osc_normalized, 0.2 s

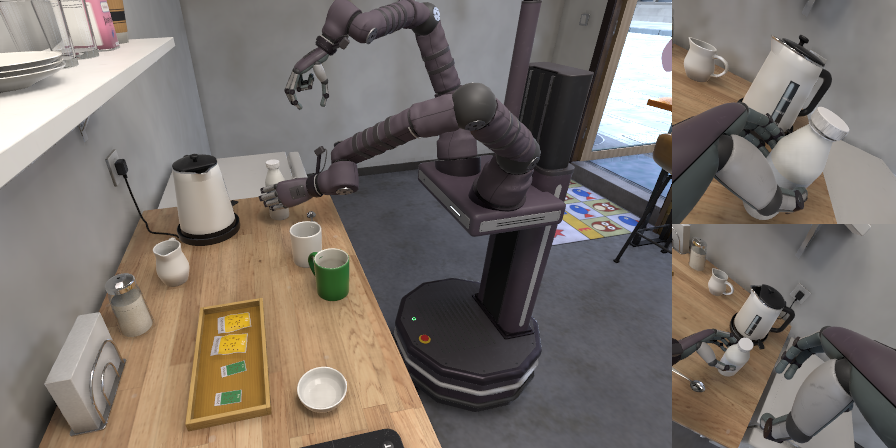R 615 -37 323, 0 0 -100, 100 0 0, 54, tips 15 8 139, 23 76 141, 6 76 140, -9 32 70, -22 32 62. L 744 40 95, 31 -85 -42, -94 -34 0, 52, tips 16 -11 140, 20 -78 140, 4 -79 140, -13 -76 135, -28 -78 121. Camera 776 1149 611, -16 -85 -51, -98 20 -3

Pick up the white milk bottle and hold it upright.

[0.000, 0.000, 0.000, 0.000, 0.000, 0.000, 0.06, 0.000, 0.000, 0.000, 0.000, 0.000, 0.000, 0.000, 0.000, 0.000, 0.000, 0.000, 0.000, 0.000, 0.000, 0.000, -0.078, -0.080, 0.059, 0.000, 0.000, 0.000, 0.35, 0.000, 0.000, 0.000, 0.000, 0.000, 0.000, 0.000, 0.000, 0.000, -0.001, 0.010, 0.004, 0.000, 0.000, 0.000]
